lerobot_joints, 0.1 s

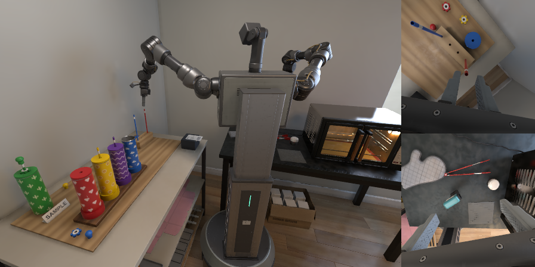R joints 126 38 -130 87 -76 28 133, 564 -387 1184, 0 0 -100, 0 -100 0, 110. L joints -28 130 -16 85 -47 31 33, 393 713 1143, -5 15 -99, 95 31 0, 28. Torso joints 844. Base. Camera -942 249 1532, 90 2 -43, 3 -100 0
{"right_j1.pos": 125.8, "right_j2.pos": 37.7, "right_j3.pos": -129.8, "right_j4.pos": 86.7, "right_j5.pos": -75.6, "right_j6.pos": 28.4, "right_j7.pos": 132.8, "right_grip.pos": 100, "left_j1.pos": -27.9, "left_j2.pos": 130.4, "left_j3.pos": -16.1, "left_j4.pos": 85.2, "left_j5.pos": -47.5, "left_j6.pos": 31.1, "left_j7.pos": 32.6, "left_grip.pos": 25, "t1.pos": 843.6, "forward.pos": 0.0, "left.pos": 0.0, "turn_left.pos": 0.0}

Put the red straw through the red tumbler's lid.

{"right_j1.pos": 125.8, "right_j2.pos": 37.6, "right_j3.pos": -129.8, "right_j4.pos": 86.8, "right_j5.pos": -75.7, "right_j6.pos": 28.5, "right_j7.pos": 132.9, "right_grip.pos": 100, "left_j1.pos": -30.4, "left_j2.pos": 128.4, "left_j3.pos": -14.9, "left_j4.pos": 85.6, "left_j5.pos": -46.2, "left_j6.pos": 28.5, "left_j7.pos": 33.5, "left_grip.pos": 25, "t1.pos": 843.6, "forward.pos": 0.0, "left.pos": 0.0, "turn_left.pos": 0.0}
